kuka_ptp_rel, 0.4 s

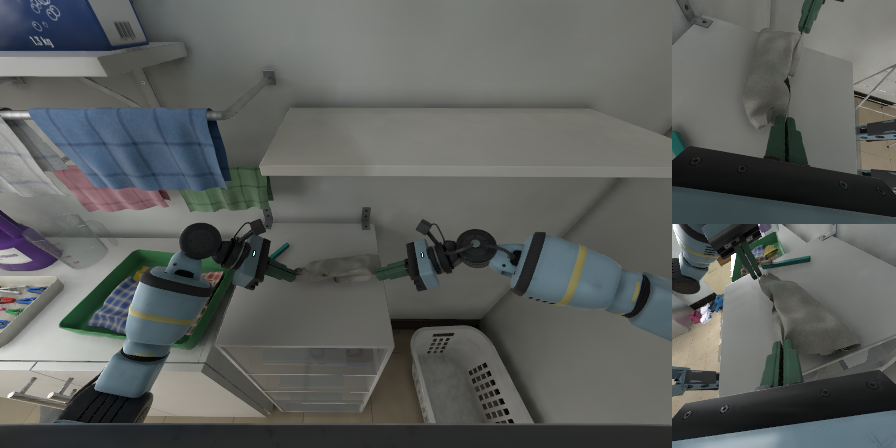R joints 83 53 -86 102 -55 37 -57, 469 -112 936, 7 85 -53, 98 -17 -14, 2. L joints 41 20 -15 105 71 -93 130, 465 112 937, 6 -75 -66, -100 -7 -1, 2. Torso joints 473. Base. Head 0 43. Camera 151 0 1399, 73 0 -68, 0 -100 0

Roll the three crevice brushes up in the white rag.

R: PTP_REL {A1 2.30, A2 3.80, A3 -1.32, A4 7.85, A5 -3.23, A6 -2.15, A7 5.98}
R: GRIP(5.5)
L: PTP_REL {A1 -2.03, A2 1.31, A3 1.37, A4 7.48, A5 1.35, A6 -1.99, A7 4.95}
L: GRIP(0.0)
